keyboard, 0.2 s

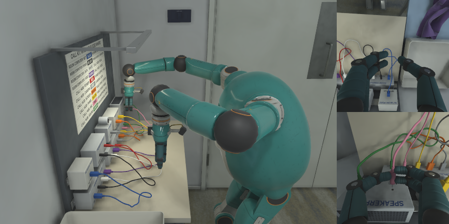R -233 551 1389, -6 100 -1, 8 0 -100, 4, tips 0 -11 128, 12 10 129, -12 10 130. L -33 485 746, -4 100 0, -1 0 -100, 21, tips 0 20 145, 12 -18 146, -12 -18 147. Base. Camera 682, 0 38 93, 100 1 0

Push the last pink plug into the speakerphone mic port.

R> a6 s1 x4
